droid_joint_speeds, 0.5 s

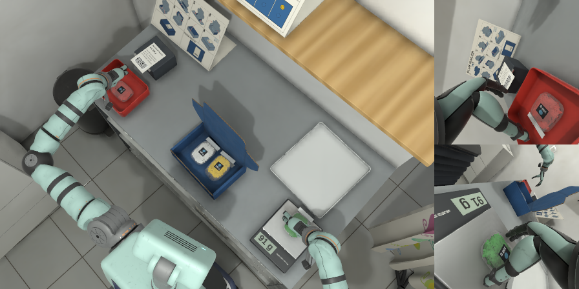R joints 63 72 -46 116 115 -66 -23, 487 -160 52, 21 2 -98, 1 100 2, 78, tips 13 -6 104, 18 85 105, 4 85 105. L joints -30 88 47 94 93 -63 8, 436 652 121, 3 38 -93, -100 1 -2, 76, tips 13 5 104, 18 -83 105, 3 -84 105. Torso joints 159. Base. Camera 195 -138 1511, 21 24 -95, 69 -73 -3

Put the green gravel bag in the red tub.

[0.15, 0.05, 0.03, -0.01, 0.17, -0.12, 0.07, 0.03, 0.000, 0.000, 0.000, 0.000, 0.000, 0.000, 0.000, 0.000, 0.000, 0.01, -0.07, 0.05, 0.14, 0.12, -0.02, -0.12, 0.04, 0.000, 0.000, 0.000, 0.000, -0.002, 0.000, 0.002, -0.002, 0.000, 0.000, 0.000, 0.000, 0.000]
